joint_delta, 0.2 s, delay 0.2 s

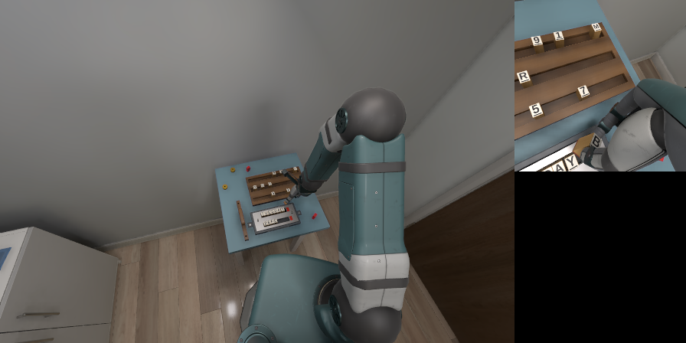R joints -17 43 127 -2 53, 427 153 93, -32 40 -86, 76 -43 -49, 4, tips 15 34 124, 16 61 125, 7 44 63. Torso joints 760. Base. Head 14 56. Camera 9 191 899, 54 14 -83, 25 -97 0

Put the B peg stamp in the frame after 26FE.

R427496649188097496t502515494i503485494m500500500
